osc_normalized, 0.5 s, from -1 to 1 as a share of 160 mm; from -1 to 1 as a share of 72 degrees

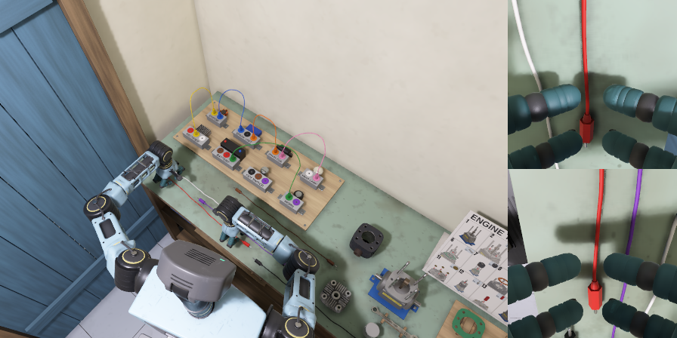R 387 88 30, -2 -7 -100, 97 -23 0, 13, tips 19 -14 109, 19 15 109, -19 15 109, -19 -14 109. L 511 449 31, 2 6 -100, -94 34 0, 13, tips 19 14 109, 19 -15 109, -19 -15 109, -19 15 109. Base. Camera -76 -228 1408, 47 23 -85, 39 -92 -3

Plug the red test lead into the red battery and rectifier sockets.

[0.015, 0.006, -0.176, -0.002, 0.002, -0.034, 0.76, 0.000, 0.000, 0.000, 0.000, 0.000, 0.000, 0.000, 0.000, 0.000, 0.000, 0.000, 0.000, 0.019, -0.002, -0.176, 0.000, 0.000, 0.005, 0.77, 0.000, 0.000, 0.000, 0.000, 0.000, 0.000, 0.000, 0.000, 0.000, 0.000, 0.000, 0.000, 0.000, 0.000, 0.000]
